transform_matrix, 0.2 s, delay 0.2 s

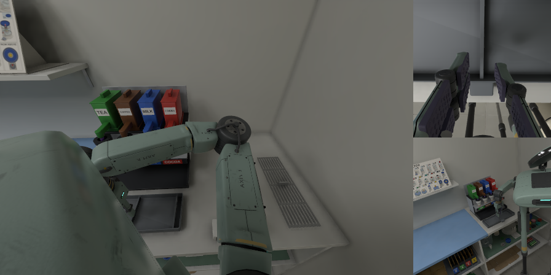R 193 389 82, 6 6 -100, 71 -71 0, 30. Base. Head 42 38. Camera 220 58 546, 59 53 -62, 67 -74 0
matrix: 0.704 0.708 0.059 0.193 0.706 -0.706 0.056 0.389 0.081 0.002 -0.997 0.082; gripper: 0.030
base: 0.000 0.000 0.000
head: 0.732 0.663

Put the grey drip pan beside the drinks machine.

matrix: 0.705 0.708 0.051 0.191 0.706 -0.707 0.051 0.387 0.073 0.000 -0.997 0.072
